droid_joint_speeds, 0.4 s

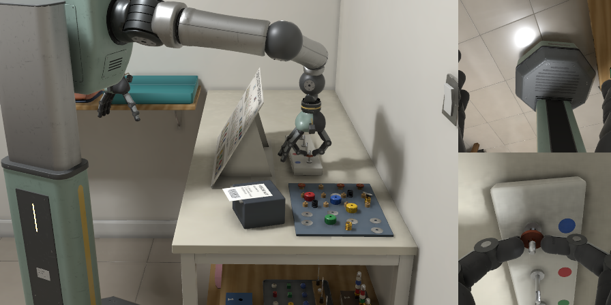R joints 59 81 -77 88 -71 -4 -20, 416 -571 52, 0 0 -100, -43 90 0, 14, tips 0 -18 130, 23 82 143, 0 13 131, -23 86 142. L joints 94 36 -116 112 -67 -6 -106, 454 171 75, 0 0 -100, 0 -100 0, 126, tips 0 76 145, 23 -74 147, 0 -74 147, -23 -74 147. Torso joints 777. Base. Camera -1171 -1075 721, 83 41 -37, 44 -90 -1

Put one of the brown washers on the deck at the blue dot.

[-0.04, -0.03, -0.02, -0.05, 0.07, 0.00, -0.02, 1.00, 0.000, -0.008, 0.003, 0.000, 0.000, 0.000, 0.000, 0.012, 0.007, 0.000, 0.000, 0.000, 0.00, 0.00, 0.00, 0.00, 0.00, 0.00, 0.00, 0.00, 0.000, 0.000, 0.000, 0.000, 0.000, 0.000, 0.000, 0.000, 0.000, 0.000, 0.000, 0.000, 0.000, 0.000, 0.000, 0.000]
